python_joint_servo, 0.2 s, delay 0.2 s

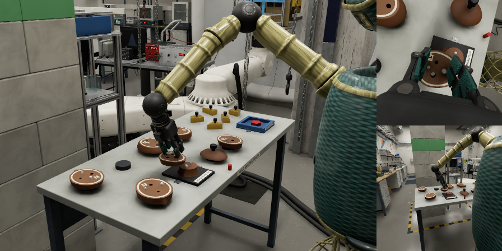R joints 128 7 39 96 124 77 163, 720 -65 112, -10 -45 -89, -97 24 0, 49. Torso joints 640. Base. Camera 228 1158 686, 31 -89 -34, -94 -33 1
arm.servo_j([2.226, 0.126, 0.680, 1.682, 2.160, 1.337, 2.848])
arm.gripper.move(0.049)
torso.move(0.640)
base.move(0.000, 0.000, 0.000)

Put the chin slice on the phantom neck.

arm.servo_j([2.269, 0.161, 0.666, 1.798, 2.148, 1.298, 2.896])
arm.gripper.move(0.039)
